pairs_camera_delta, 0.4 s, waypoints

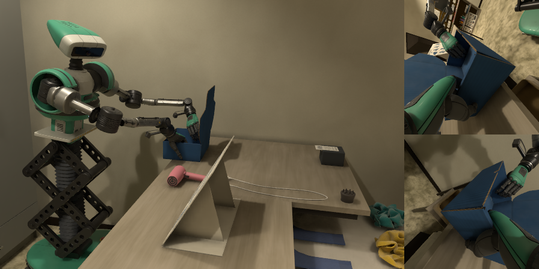R -108 113 1981, 40 91 5, 18 -13 97, 5, tips 14 36 124, 20 56 124, 4 56 125, -12 55 121, -27 54 109. L -31 18 2238, 45 89 10, 21 -22 95, 19, tips 15 -42 123, 21 -76 125, 4 -74 124, -12 -72 121, -28 -76 109. Base. Camera 1462, 3 -96 -27

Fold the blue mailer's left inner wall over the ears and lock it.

R: position x=+0 y=+12 z=+1 rotation rx=-0.7 ry=+0.4 rz=-1.2 grip=-5 thumb thumb_x=+2 thumb_y=+17 thumb_z=-6 index index_x=+0 index_y=-7 index_z=-3 middle middle_x=+0 middle_y=-5 middle_z=-2 ring ring_x=+1 ring_y=-1 ring_z=-1 little little_x=+0 little_y=+0 little_z=+0 | L: position x=+1 y=+1 z=+1 rotation rx=-2.6 ry=+0.9 rz=+0.9 grip=-16 thumb thumb_x=+4 thumb_y=-27 thumb_z=-14 index index_x=+0 index_y=+15 index_z=-3 middle middle_x=+0 middle_y=+7 middle_z=-2 ring ring_x=+1 ring_y=+0 ring_z=+0 little little_x=+0 little_y=-1 little_z=+0 | base forward=+0 left=+0 turn_left=+0.0
